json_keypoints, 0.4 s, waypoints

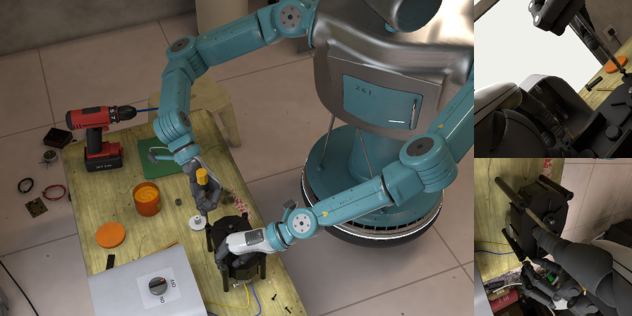R 668 -262 229, 87 35 -34, -49 67 -56, 0, tips 77 84 83, 23 38 64, 4 34 62. L 689 -187 128, 18 -30 -93, -52 78 -35, 13, tips 15 -33 124, 21 -61 125, 5 -61 125. Camera 1331 165 1314, -59 -30 -75, -42 90 -3
{"right": {"points": [562.8, -303.8, 269.8, 672.5, -268.4, 234.8, 662.8, -255.1, 223.5], "thumb": [76.5, 84.3, 83.0], "index": [23.1, 37.9, 64.3], "middle": [4.4, 34.4, 61.6]}, "left": {"points": [667.2, -150.5, 239.8, 680.6, -174.2, 121.8, 697.5, -199.8, 133.5], "thumb": [15.0, -33.0, 124.2], "index": [21.1, -60.9, 125.2], "middle": [4.6, -60.8, 125.5]}}

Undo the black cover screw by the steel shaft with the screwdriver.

{"right": {"points": [568.1, -315.0, 266.9, 665.8, -253.2, 233.3, 653.2, -242.5, 222.0], "thumb": [64.1, 95.4, 79.4], "index": [22.8, 41.9, 57.4], "middle": [5.0, 37.1, 55.8]}, "left": {"points": [667.3, -150.4, 235.2, 678.9, -171.2, 116.0, 699.3, -202.2, 129.9], "thumb": [14.2, -26.1, 125.5], "index": [21.1, -60.4, 125.2], "middle": [4.6, -61.0, 125.5]}}
